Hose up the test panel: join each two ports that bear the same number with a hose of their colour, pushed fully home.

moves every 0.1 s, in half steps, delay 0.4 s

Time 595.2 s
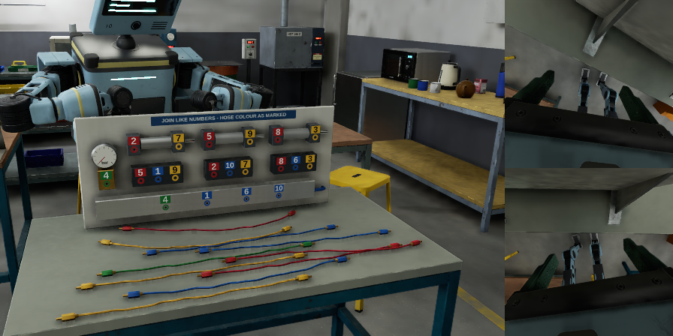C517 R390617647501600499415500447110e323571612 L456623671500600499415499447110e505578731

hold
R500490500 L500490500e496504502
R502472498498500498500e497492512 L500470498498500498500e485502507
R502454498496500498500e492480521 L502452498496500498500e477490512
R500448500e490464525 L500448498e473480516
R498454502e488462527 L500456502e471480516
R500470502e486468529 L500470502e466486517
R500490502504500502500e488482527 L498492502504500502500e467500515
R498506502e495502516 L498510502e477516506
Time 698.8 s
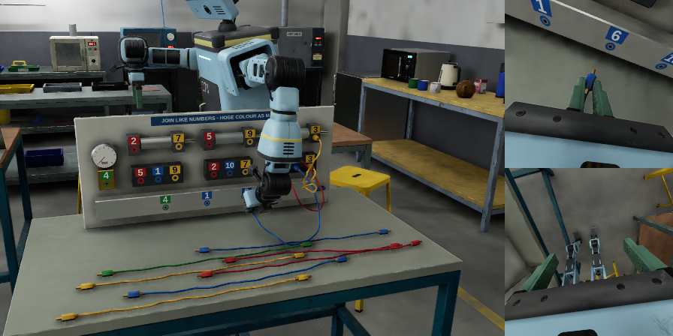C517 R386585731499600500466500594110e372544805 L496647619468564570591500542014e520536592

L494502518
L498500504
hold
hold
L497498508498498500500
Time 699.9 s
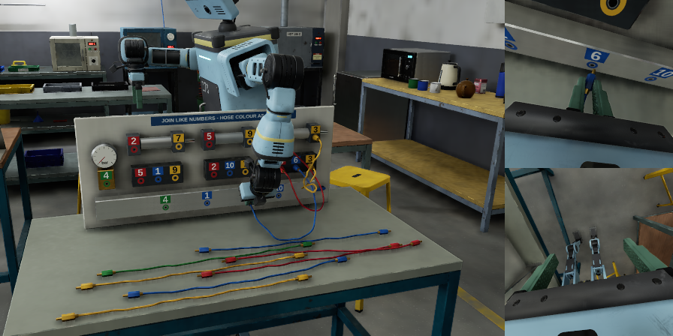C517 R386585731499600500466500594110e372544805 L495647633476566572595499532014e519535592

L494498524504500500500
L494498526
hold
hold
L500498518
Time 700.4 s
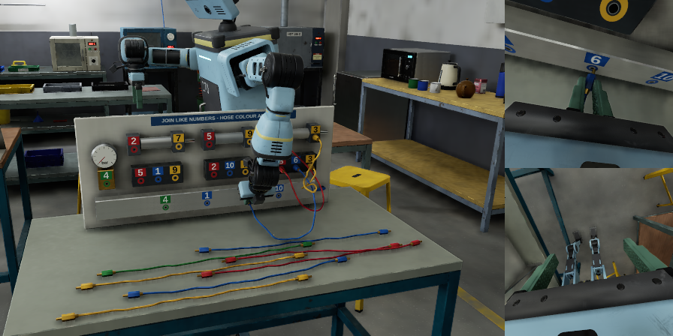C517 R386585730499600500466500594110e372544805 L495647634476567570595500532013e519534592

L505498510
L503496508506500503500
L497494508
L492496505
L490500505
L492504505
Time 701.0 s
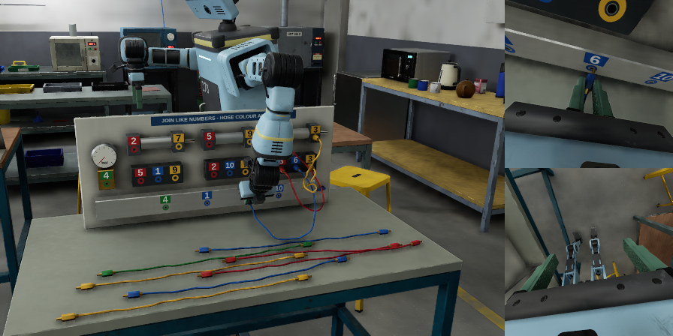C517 R385585731499600500466500594110e372544805 L495647634476567571595500532014e519534592

L495508508
L501506508
L507504509
L509502509
L511498509
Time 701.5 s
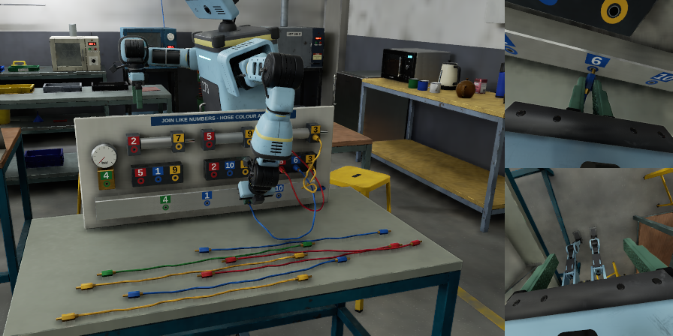C517 R386585731499600500466500594110e372544805 L494647634476566571595500532014e519535592

L505498508
L499500508
hold
hold
L503502492504500500500
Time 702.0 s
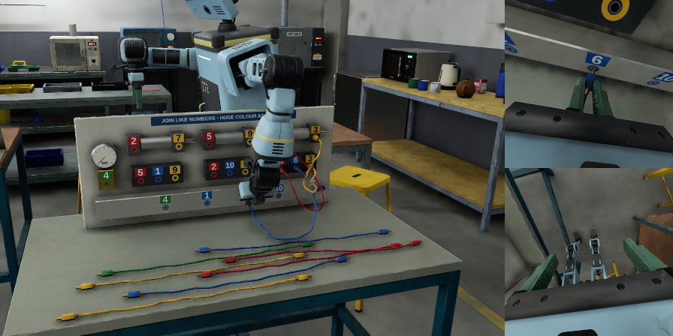C517 R385585731499600500466500594110e372544805 L495647634475566571594500533014e519535592

L506508480
L508522477
L508530483502502500500
L505522490
hold
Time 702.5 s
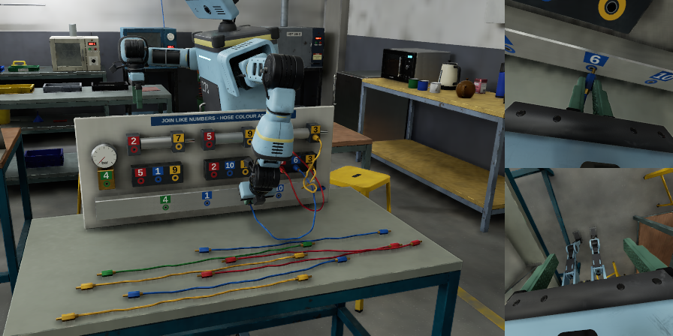C517 R385585731499600500466500594110e372544805 L495647634476565572595500532014e519535592

L500500498498500500500
hold
L500496502
L495480510502500500500
L493464515
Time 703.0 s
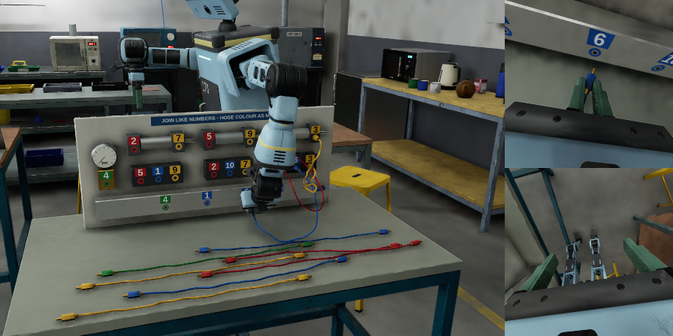C517 R386585731499600500466500594110e372544805 L497652630476564573595499531014e521541592

L493472515502500502500
L497490512
L497500510
L497500510
L497500510
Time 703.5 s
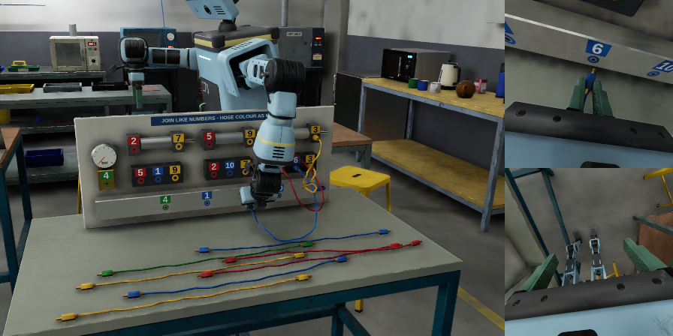C517 R386585731499600500466500594110e372544805 L496648632476564573595499531014e520537592

L497500512
L494500518502500500500
L494498524506500501500
hold
hold
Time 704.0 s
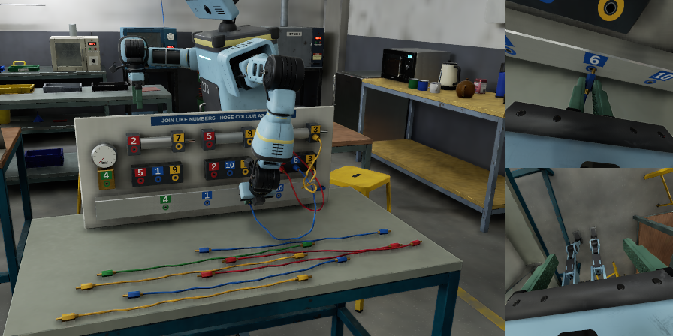C517 R386585731499600500466500594110e372544805 L495647634476563573595500531014e519536592

hold
L501496516
L505496510
L503496508
L499494508
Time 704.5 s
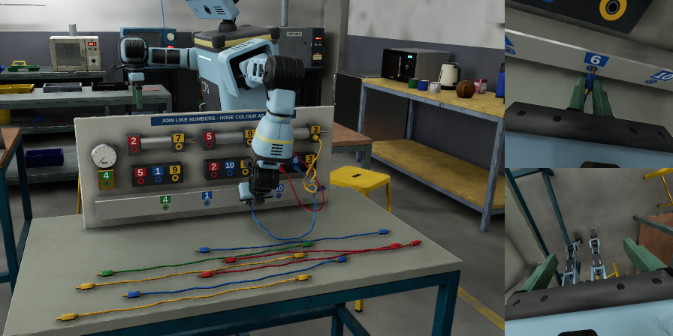C517 R386585730499600500466500594110e372544805 L495647634476564573595500531013e519536592

L494496505502500500500
L490500505
L492504505
L496506506
L501506508
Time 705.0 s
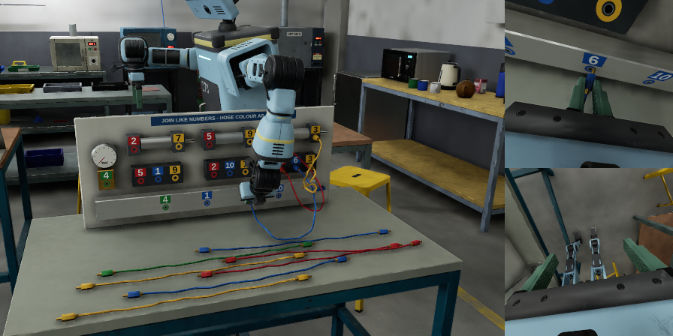C517 R386585731499600500466500594110e372544805 L496646634476563574595500531014e519536592

L505504508
L507500509
L505496508
L499494508
L494496505
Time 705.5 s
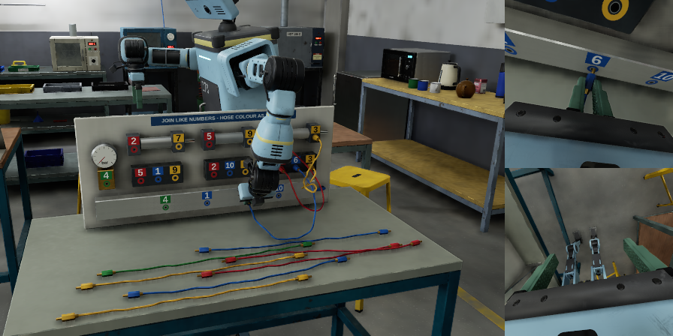C517 R386585731499600500466500594110e372544805 L495647634476563574595500532013e520537592

hold
hold
hold
L492500519506498503500
L489498531508498503500
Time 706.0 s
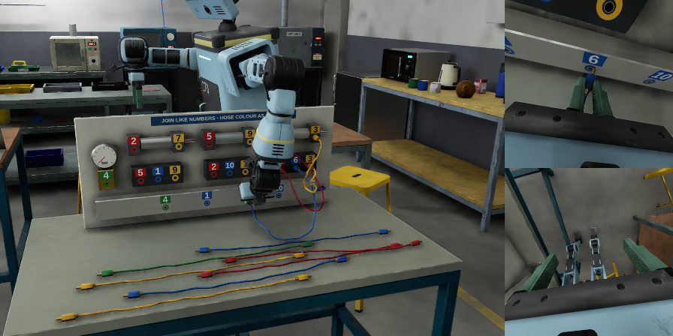C517 R386585731499600500466500594110e372544805 L495647634476563574595500531013e519536592

L488496541512498503500
L488496549514498503500
L486494551
L485494553
hold
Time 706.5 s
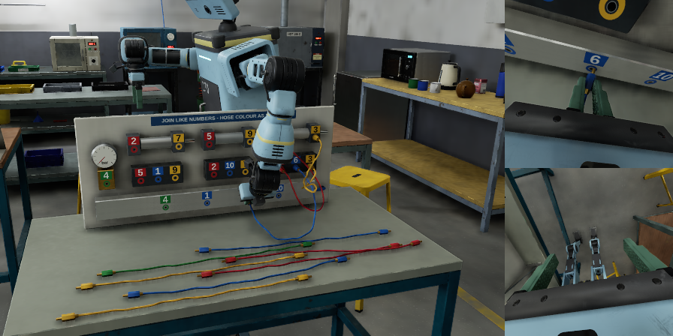C517 R386585730499600500466500594110e372544805 L495647634475562574595500532013e520536592

L485494553514498505500
hold
hold
L491496531508500501500
L497496514502500500500
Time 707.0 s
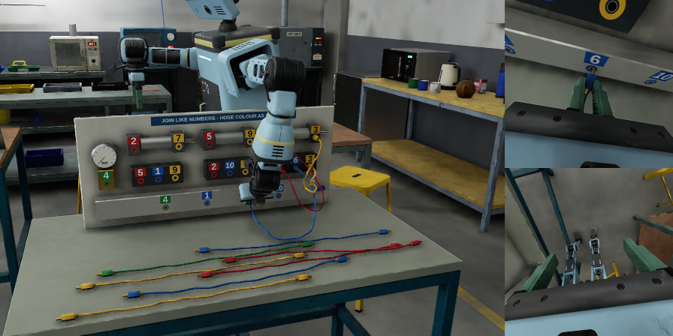C517 R386585730499600500466500594110e372544805 L495647634475562574595500532013e520536592

L500498504498500500500
L500500498498500500500
L500500496
hold
hold
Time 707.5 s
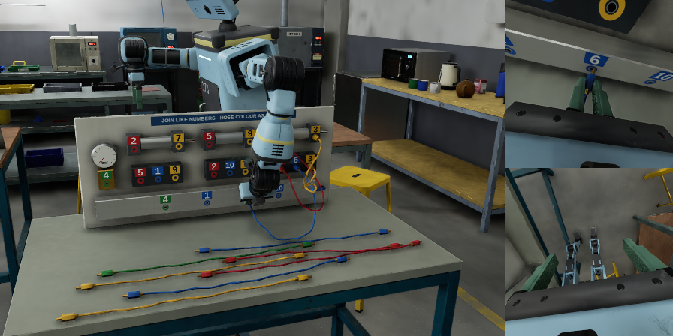C517 R385585731499600500466500594110e372544805 L495647634476563574595500531013e519536592

hold
L505504488
L510512477498500498500
L508522479
L505530490
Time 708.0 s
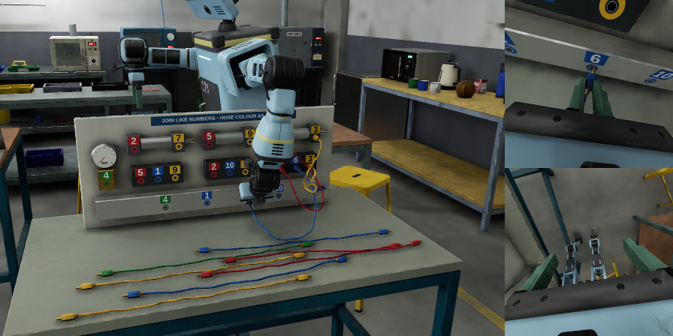C517 R386585731499600500466500594110e372544805 L495647634476563573595500531013e519536592

L502522498
hold
L500500500498500500500
hold
hold
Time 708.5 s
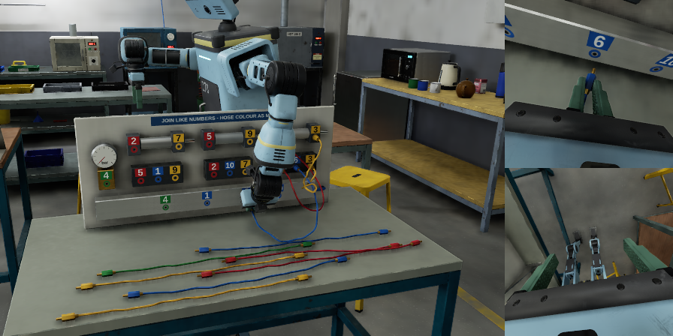C517 R386585731499600500466500594110e372544805 L497652630476564573595499531013e521540592

L495478510502500500500
L492462519504502502500
L494472518
L497490512
L497498510
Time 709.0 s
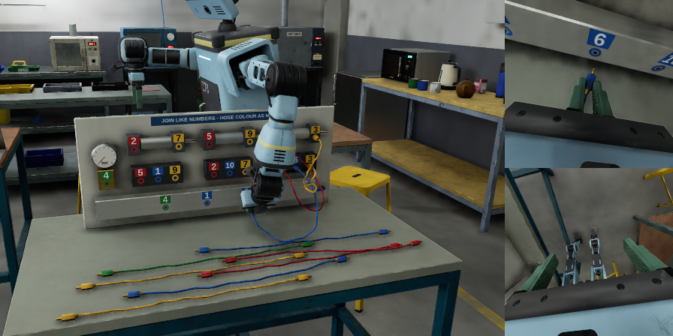C517 R386585731499600500466500594110e372544805 L497652630476564573595499532013e521541592

L497500510
L495502512
L495500514
L494498520
L494498526506498501500
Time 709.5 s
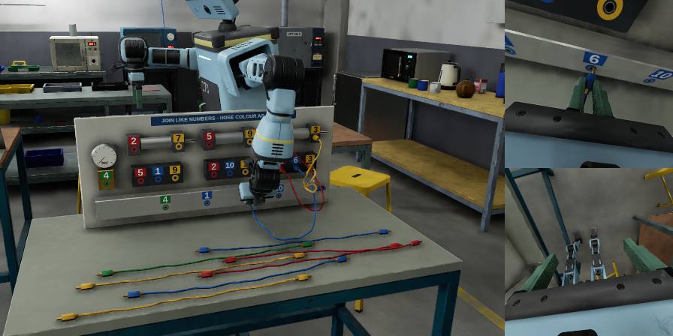C517 R386585731499600500466500594110e372544805 L495647634476563574595500531013e519536592

hold
hold
L494496526506500503500
hold
hold
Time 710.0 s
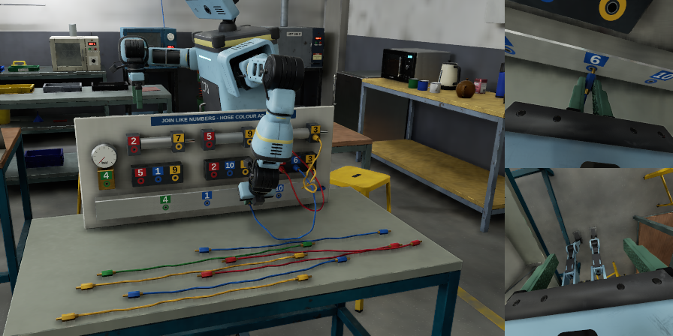C517 R386585730499600500466500594110e372544805 L495647634476564573595500531013e519535592

L500498518
L505496512
L503494510
L499494508
L493496507
L490498505
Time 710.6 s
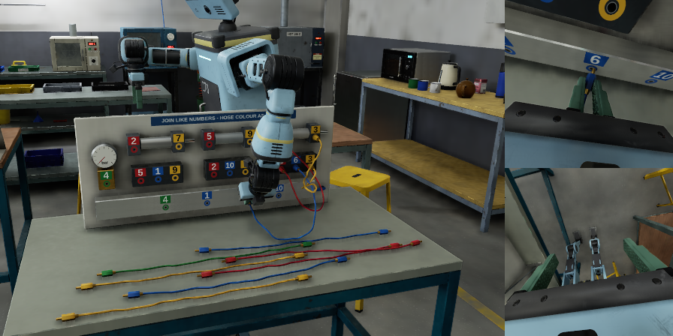C517 R386585730499600500466500594110e372544805 L495647634476564573595500531013e519535592

L492504505
L495508508
L501506508
L505504510
L507498511
